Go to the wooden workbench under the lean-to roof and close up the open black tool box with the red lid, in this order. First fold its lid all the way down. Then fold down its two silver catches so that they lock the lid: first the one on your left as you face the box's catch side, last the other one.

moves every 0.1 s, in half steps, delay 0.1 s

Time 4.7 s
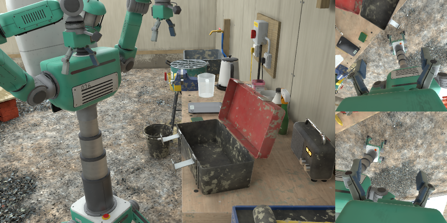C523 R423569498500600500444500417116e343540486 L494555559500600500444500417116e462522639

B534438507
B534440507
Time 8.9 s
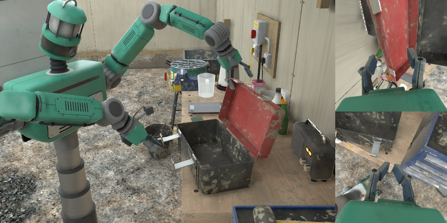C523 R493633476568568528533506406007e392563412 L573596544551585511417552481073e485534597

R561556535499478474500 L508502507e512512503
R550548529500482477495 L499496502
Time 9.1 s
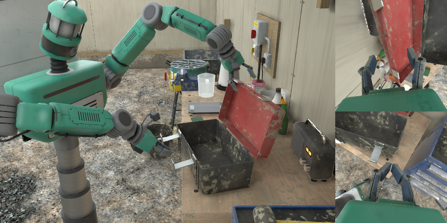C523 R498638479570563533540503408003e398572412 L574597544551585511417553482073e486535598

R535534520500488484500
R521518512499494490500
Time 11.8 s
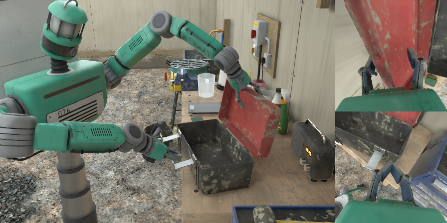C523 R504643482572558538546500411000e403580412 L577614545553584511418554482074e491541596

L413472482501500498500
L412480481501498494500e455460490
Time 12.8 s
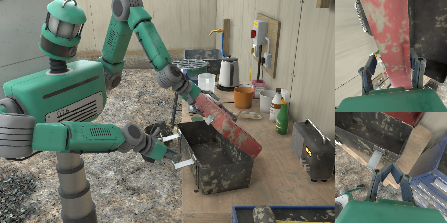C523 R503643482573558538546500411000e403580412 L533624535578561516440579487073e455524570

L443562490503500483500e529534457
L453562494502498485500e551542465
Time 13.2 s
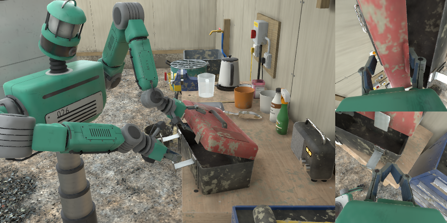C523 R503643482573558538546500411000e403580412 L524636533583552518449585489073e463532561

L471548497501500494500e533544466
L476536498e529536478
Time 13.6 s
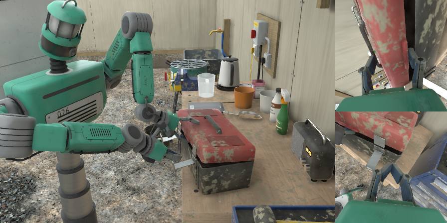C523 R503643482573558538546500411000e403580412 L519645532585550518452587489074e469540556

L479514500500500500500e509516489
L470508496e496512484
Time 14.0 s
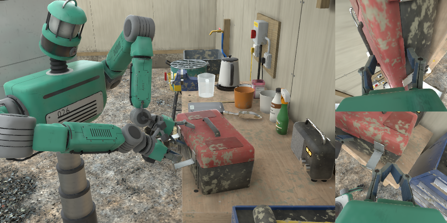C523 R503643482573558538546500411000e403580412 L512647531585550518451586488073e469541554

L487436502481488510520
L500426504478488510500e503448578
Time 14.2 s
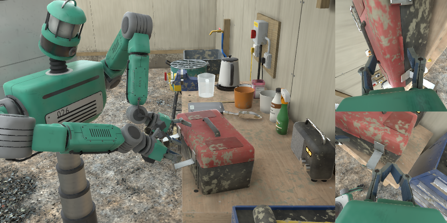C523 R503643482573557538546500411000e403580412 L511639531582555517449583478093e467536560

L504436505481490510500e507462571
L504460505488494505500
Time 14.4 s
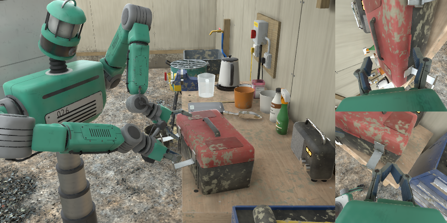C523 R503643482573558538546500411000e403580412 L512633531580558516447580471093e468531568

hold
hold
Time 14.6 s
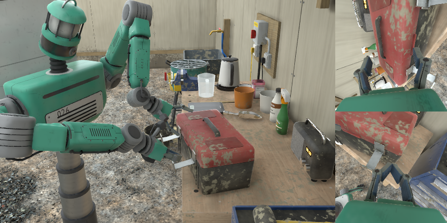C523 R503643482573558538546500411000e403580412 L512632531579559516447580471093e467530570

L500498500
L501494503497498501508
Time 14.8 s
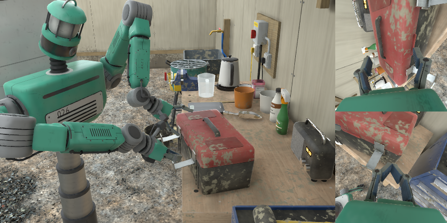C523 R503643482573558538546500411000e403580412 L512632531579558516447580471093e467530570

L511476509490490506500
R498498508 L524458514479484509516
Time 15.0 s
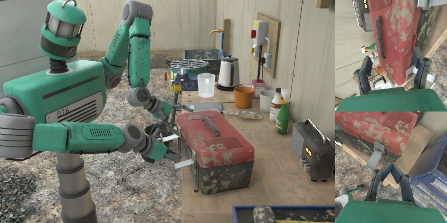C523 R503643482573558538546500411000e403580412 L513630531578560517447578467093e468529573

R494502527 L534450517473480510500
R489506551e520538505 L536454521475478511521e526492571
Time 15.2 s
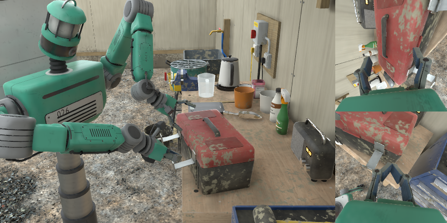C523 R503644484573557538546500411000e404581412 L517625533574565516447572455106e469527581

R486512577498502499500e532552512 L539462520475476511500e530500564
R483516594e545552526 L541470521475476511500e530506556
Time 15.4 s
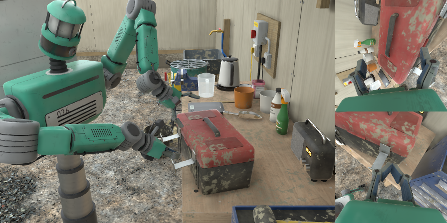C523 R501646494573558537545500411000e407587413 L522620535569571516449563441114e472526589

R481520605e551550536 L544478521477476512500e529510549
R478524605e553550544 L545484522479476513500e533516542
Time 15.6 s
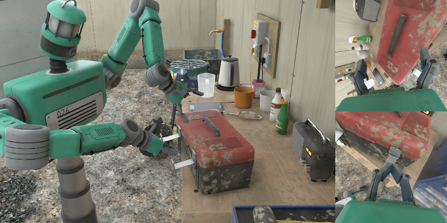C523 R499647503573558537545500411000e412592417 L526619537565574516451557434114e475527595

R480538599e551558548 L545492522479474513500e535520536
R481556588 L547498523479474513500e536522534
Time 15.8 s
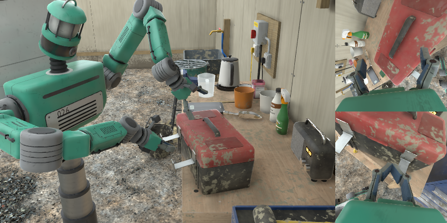C523 R497652514573558537545500411000e418598423 L531618539560579516455549425114e478529599

R483570578 L548498521480474511500e535526532
R485576570 L546498520480474511500
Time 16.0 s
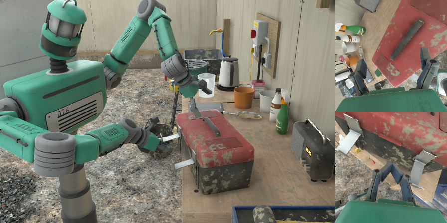C523 R496659522573558537545499411000e422606428 L536618542554583515461541417114e482531603

R484580567 L545500519480474511500
R482574568e522578554 L545500519480474514500
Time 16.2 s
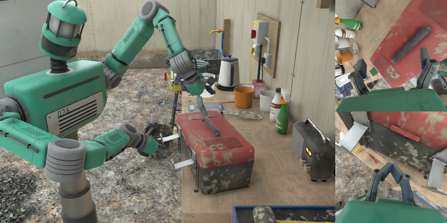C523 R494668530573558537545500411000e426614434 L542619544549586514468532411114e485534607

R479552576e522564559 L545504519480474514500
R480528583e524548567 L546508520481474512500
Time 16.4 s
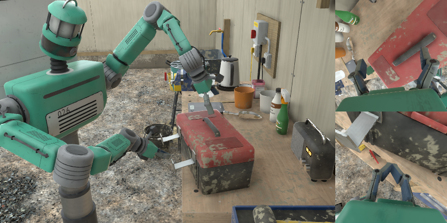C523 R492676541573558537545500411000e428622440 L548620547541591511478522405114e488537610

R479506585 L545512519484472512500
R478488578 L545514519485470514500
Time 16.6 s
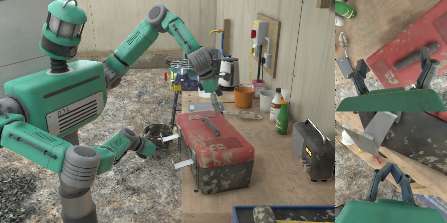C523 R490676550573558537545500411000e430625448 L554622549535593510487515402114e491540611

R481460549 L543518518485472514500
R486436520e513466510 L543522518488472514500
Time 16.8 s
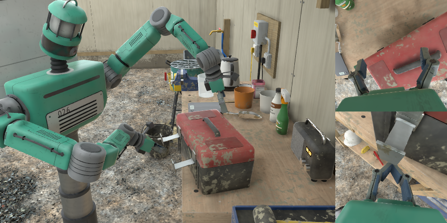C523 R488673554573558537545499411000e433624453 L558623551530595508495510401114e495544612

R495426501e508458498 L543526518488470514500
R504424500e508454498 L541532517488470514500
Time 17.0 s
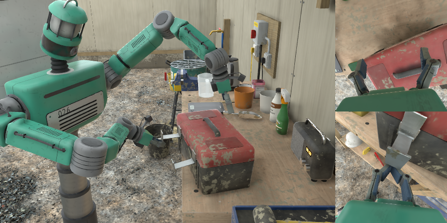C523 R488663554573558537545500411000e434619452 L564628553522597506509504400114e498548612

R515428502 L535546516490474513500
R525434505 L527562513491480511500
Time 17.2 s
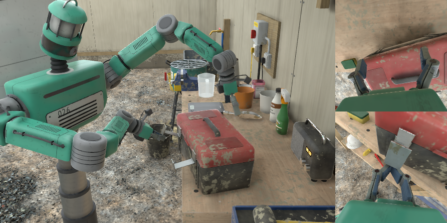C523 R490656555573558537545499411000e435614452 L568634555517598505518502402114e501553611

R534440508 L512570507494488506500e529548494
R538450510 L497570501e523540497
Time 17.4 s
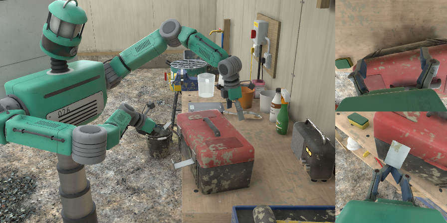C523 R495650556573558537545500411000e436609454 L569642556514599504521500402114e504557611

R537462508 L483548497
R534470506 L475524495
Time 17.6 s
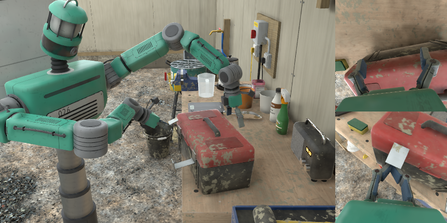C523 R499647557573558537545500411000e436605456 L568647556515599504521500402114e505560611

R528482504e504500514 L473506494
R526490503e504506514 L477498496e498498499
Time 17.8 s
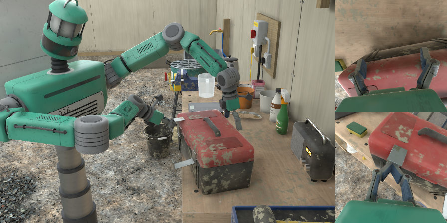C523 R502646558573558537545500411000e437605457 L566648555515599504521500402114e505558611

R527494502e505502515 L480496495e497504501
R529494503 L475498495
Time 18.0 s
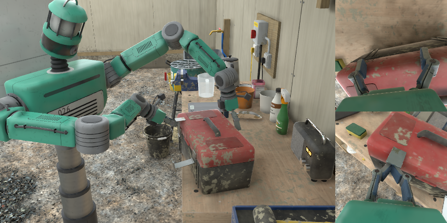C523 R503647558572558537545500411000e437605458 L565648555516599503520500402114e505558611

R529490503 L472498493
R530490501 L467498493
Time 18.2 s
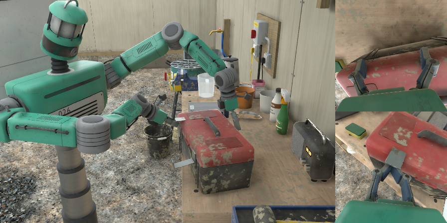C523 R504647559572558537546500411000e437605459 L566648555516599503518500402114e505558612

R530490496 L466498492
hold
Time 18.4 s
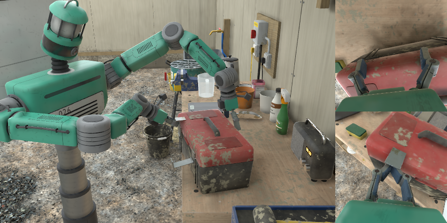C523 R504647560572558537546500411000e437605459 L566648555516599503518500402114e505558612

hold
R508490491499504497500 L479498492
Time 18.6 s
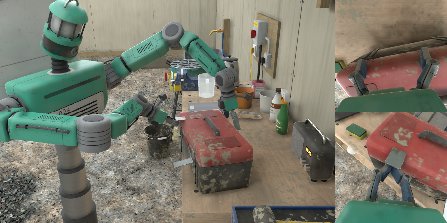C523 R504647560573558537545500411000e437605459 L566648555516599503518500402114e505558612

R486494488 L491498495
R467508477499506497500 L509498496501496498500
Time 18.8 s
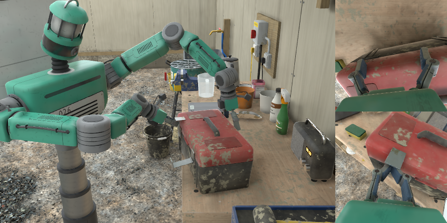C523 R502646558574557536544500410000e437605458 L566648555514599503519500402114e505559611

R453524461500508500500e488526468 L523496492
R457542438500510500500e482536455 L522496478
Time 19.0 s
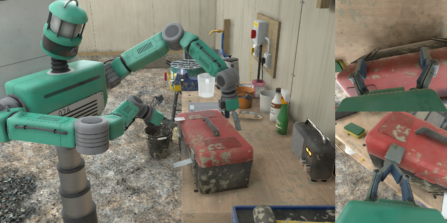C523 R497650553575557533541500409000e436607455 L569648554515599503519500402114e506560609

R469552422500512500500e476534445 L514496464501500498500
R481558417500514500500e473542447 L506498457
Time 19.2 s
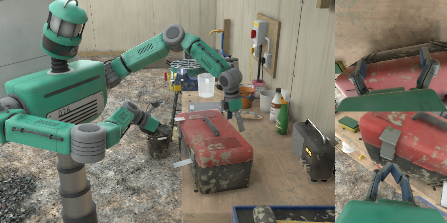C523 R495656544577557529536500407000e433611448 L570648549515599504519501402114e506561606

R491560419500514500500e471542451 L504494456
R499564421500512500500e469544454 L506496457
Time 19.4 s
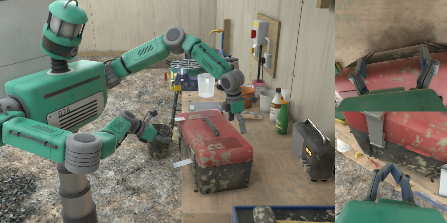C523 R495661537578557527532500405000e430616442 L571648546516599504519501402114e507562601

R503566423500512500500 L506498457
R504560421499512502500 L504498456
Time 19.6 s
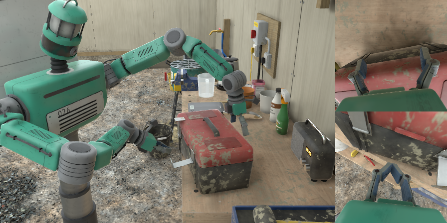C523 R495669529579557523528500404000e427621438 L572648541515599504519501402114e507564597

R508548419500510500500 L501494459
R509528417500506500500e464512454 L492496465
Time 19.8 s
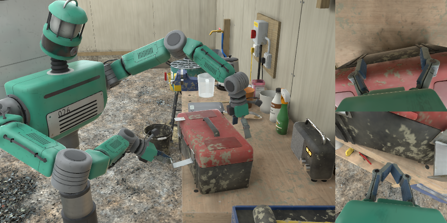C523 R496675520580557520525500403000e423623433 L572648537515599504519501402114e507566593

R509508417e464496451 L487496474
R507486423e467480453 L489496487
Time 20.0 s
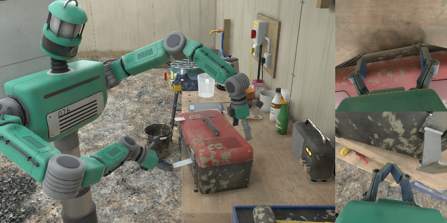C523 R498677511580557519524500403000e419623427 L572648534516599504519501402114e507566591

R505470436
R500452463 L497496501
